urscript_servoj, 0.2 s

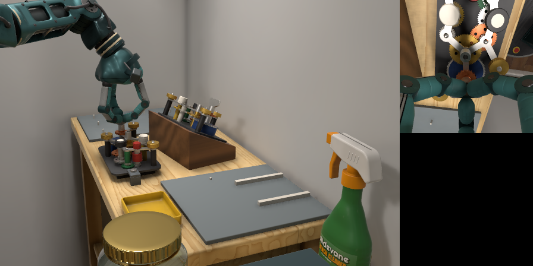R joints -58 -4 98 -34 -73 -119, 295 234 85, 0 1 -100, -100 -1 0, 5, tips 0 -8 138, 9 5 136, -12 7 129. Torso joints 840. Base. Camera 458 -701 379, 1 95 -32, 100 -1 1
servoj([-1.0105, -0.0716, 1.7122, -0.5977, -1.2684, -2.0689])
rq_move(247)
set_thumb([0.000, -0.008, 0.138])
set_index([0.009, 0.005, 0.136])
set_middle([-0.012, 0.007, 0.129])
set_torso([0.840])
set_base([0.000, 0.000, 0.0000])

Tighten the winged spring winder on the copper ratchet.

servoj([-1.0048, -0.0698, 1.6878, -0.6006, -1.2544, -2.0647])
rq_move(255)
set_thumb([0.000, 0.013, 0.120])
set_index([-0.013, -0.008, 0.113])
set_middle([0.004, -0.002, 0.120])
set_base([0.000, 0.000, 0.0005])
